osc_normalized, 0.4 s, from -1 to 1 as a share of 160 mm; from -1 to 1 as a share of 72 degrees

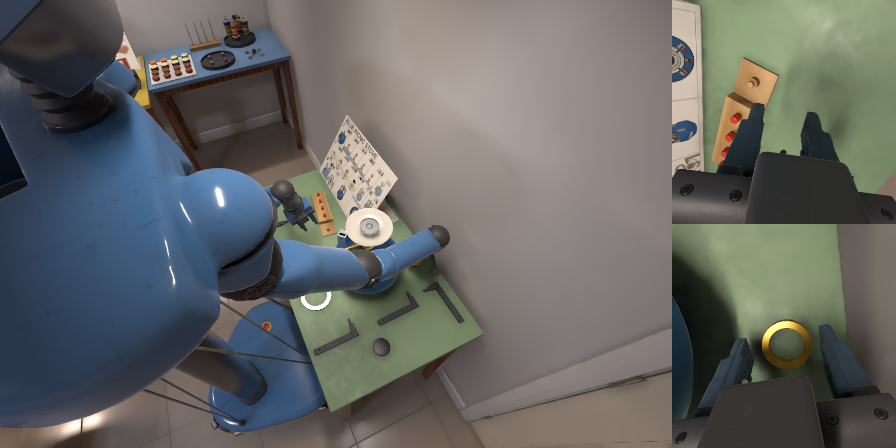R 622 -234 31, 9 26 -96, 94 -34 0, 65. L 413 113 110, 28 -9 -96, -91 28 -29, 38. Base. Camera 34 -486 1046, 39 45 -80, 72 -69 -4

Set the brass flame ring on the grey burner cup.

[0.005, 0.012, -0.059, -0.005, 0.000, 0.001, -0.39, 0.000, 0.000, 0.000, 0.000, 0.000, 0.000, 0.20, 0.000, 0.000, 0.000]
